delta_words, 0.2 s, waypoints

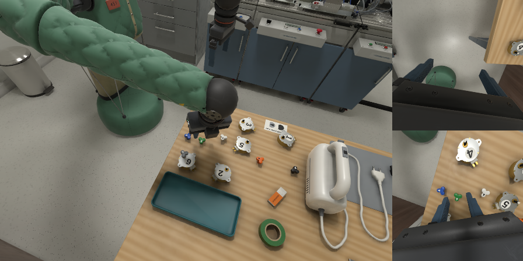R 48 502 358, -6 96 26, 97 0 23, 40. L 108 436 680, 0 100 0, -50 0 -86, 110. Camera 560, 4 81 59, 100 -5 0

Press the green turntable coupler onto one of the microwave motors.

R down 1 near 1 tipaway 0 L right 0 tipaway 0
